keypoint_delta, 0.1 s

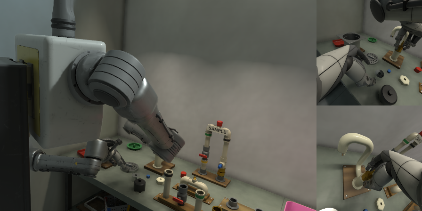R 55 522 1183, 4 100 6, 94 -6 33, 35, tips 14 25 134, 26 76 136, 7 76 136, -11 43 71. L -105 543 1024, 63 74 24, 36 0 -93, 33, tips 13 -17 134, 16 -84 135, 6 -47 80, -11 -44 71. Base. Camera 633, 2 23 97, 100 -9 0

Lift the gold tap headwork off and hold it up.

R500500502503499497495501495t500501500i500498500m500499500r500500500 L500500500499500503502500495t500501500m500500499r500500499 B500500500
